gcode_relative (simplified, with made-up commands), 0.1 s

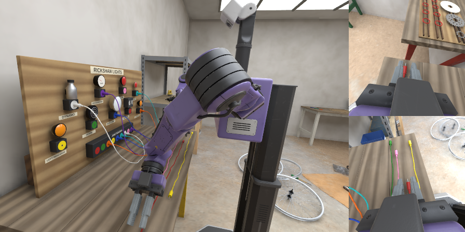R 311 -259 66, -2 -76 -65, -100 3 0, 22. L 333 484 66, 2 76 -64, 100 -3 -1, 22. Base. Camera 192 827 435, 17 -96 -22, -98 -19 6

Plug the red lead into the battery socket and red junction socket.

T1 G91 G1 X0.1 Y0.0 Z-6.1
T2 G91 G1 X0.0 Y0.0 Z-6.2
